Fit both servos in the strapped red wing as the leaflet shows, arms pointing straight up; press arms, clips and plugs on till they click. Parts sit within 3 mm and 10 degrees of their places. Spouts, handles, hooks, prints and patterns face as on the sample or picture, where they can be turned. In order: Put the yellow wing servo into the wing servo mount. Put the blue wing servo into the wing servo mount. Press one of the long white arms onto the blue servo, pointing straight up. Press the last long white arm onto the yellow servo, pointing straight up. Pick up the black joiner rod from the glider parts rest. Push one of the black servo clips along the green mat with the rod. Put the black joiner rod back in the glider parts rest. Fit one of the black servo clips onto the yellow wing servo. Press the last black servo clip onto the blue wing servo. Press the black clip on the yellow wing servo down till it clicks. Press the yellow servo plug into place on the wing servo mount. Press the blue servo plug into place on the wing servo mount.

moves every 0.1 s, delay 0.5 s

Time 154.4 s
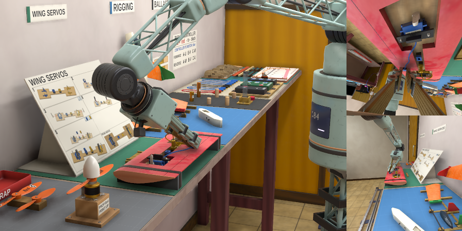C513 R513611628558560555430504571012e542500647

R500499499498498499500
R500497499494497498500
R498493498488494495500
R496491497480490492500
R493490495473486489500
R492491495468482488500
R489493495465480488500
R488495497464479490500
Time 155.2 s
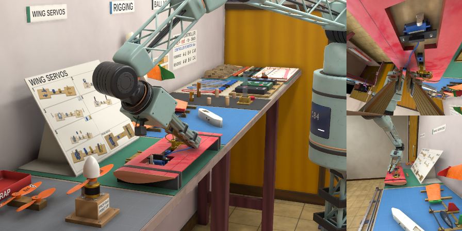C513 R513610628558561554427509568012e542499648

R485496497464478491500
R486497497464478493500
R485498497465477495500
R486499498466477496500
R486500498467478498500
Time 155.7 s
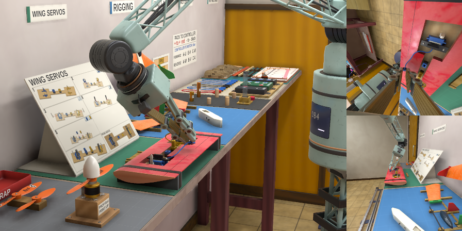C513 R509606625558573537419551528012e541486655

R487500498467478499500
R487500498468478501500
R487501498468477503500
R488503498470478504500
R490504498472480505500
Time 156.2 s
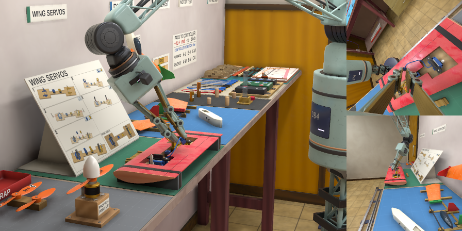C513 R502605624557581513428556460012e538474667

R492505498478484504500
R495505499484489503500
R498503500491494502500
hold
R500500500
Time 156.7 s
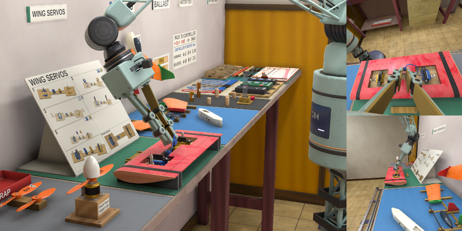C513 R496606623554584490453519414012e535467678

hold
hold
hold
hold
hold
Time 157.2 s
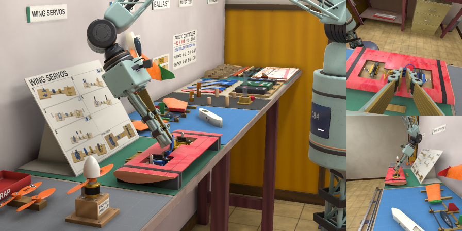C513 R494607623552583480466499406012e533466683

hold
R498500501
R496501502
R494502503499500500500
R494502504
R495502503
R498502501
R500503500
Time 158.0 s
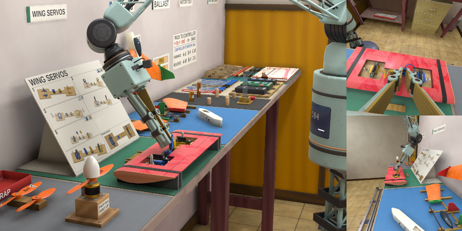C513 R494608623552583481466499406012e533466682

R500503500
R499503500500500501500
R500504500
R500505500
R500507500
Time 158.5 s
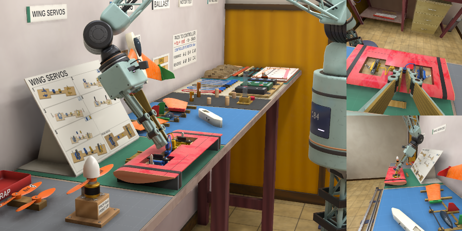C513 R491609624552583480466499406012e531468684

R501510499
R501512499
R501513499
R502514499
hold
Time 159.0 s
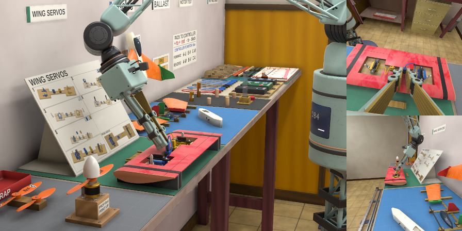C513 R491609624553583479466498406012e531468684

hold
R501508500
R501505500
R501503500
R500501500500500501510
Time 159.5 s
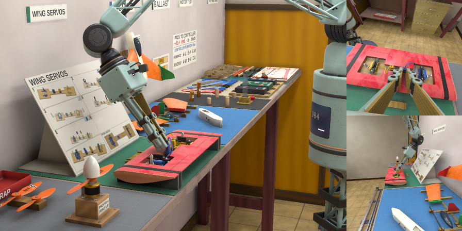C513 R491611624553583480466499406012e530470683

R500500500500500500507
hold
hold
hold
hold
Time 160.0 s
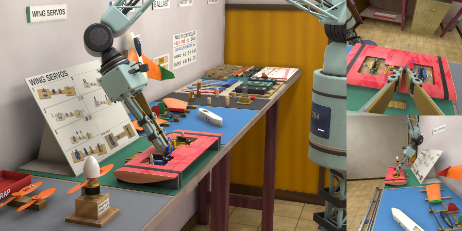C513 R491611624552583480466499406012e531469683

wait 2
R499500500
R498499501
R497497501
R496495502
R494493502
R493492502500500501504
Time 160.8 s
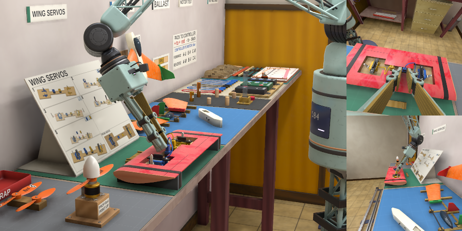C513 R491610624552583480466499406019e531469683

R494489502501500502500
R495486502501500504522
R495480502503500509500
R495474502506500514530
R496468501508500520500
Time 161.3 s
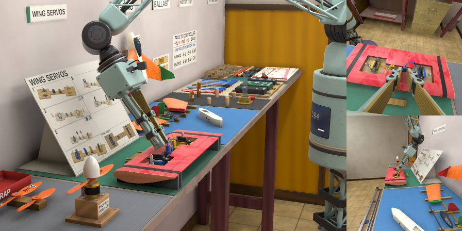C513 R490609625552583480466499406019e530469684

R497466501510499523500
R498466501510499524508
R497467500510499523500
R498472500509500520500
R499480500506500514500
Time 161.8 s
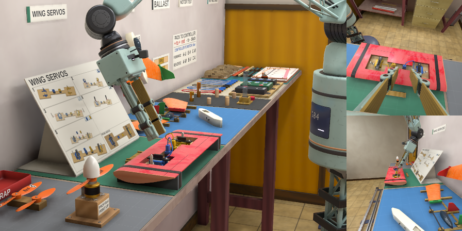C513 R487600626543589483466498406050e537457685

R500489500504500508500
hold
hold
hold
hold
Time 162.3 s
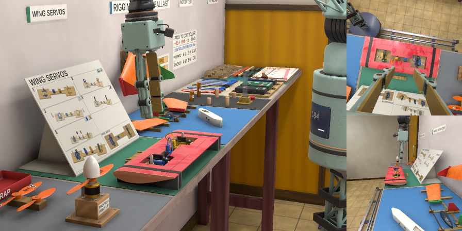C513 R485584627507600497466499406070e559431682

hold
hold
hold
hold
hold
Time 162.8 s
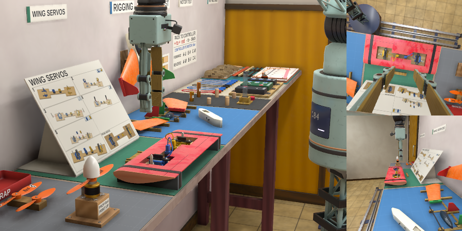C513 R485581627500600500466500406070e564428681

hold
hold
hold
hold
hold
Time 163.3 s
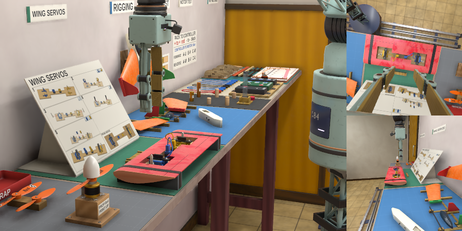C513 R485581627500600500466500406070e564428681

hold
hold
hold
hold
hold
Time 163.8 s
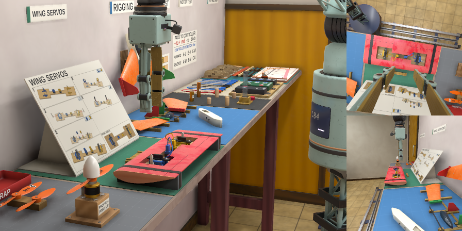C513 R485581627500600500466500406070e564428681

done
